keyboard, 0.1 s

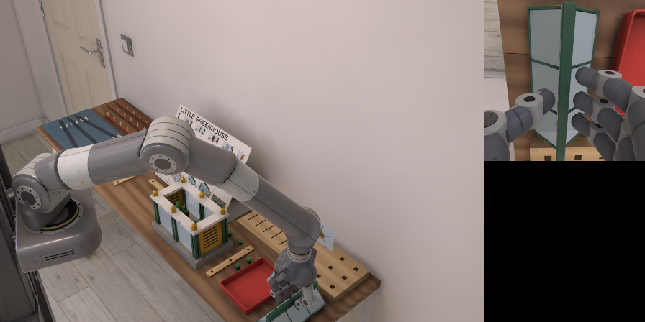R 115 1131 970, -5 100 6, -64 -8 76, 20, tips 0 -23 176, 30 20 178, 0 20 178, -30 20 178. Camera 2026, -1 57 82, 100 2 0

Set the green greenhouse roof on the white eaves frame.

> f1 x8 thumb 0 2 0 index 0 -2 0 middle 0 -2 0 ring 0 -2 0
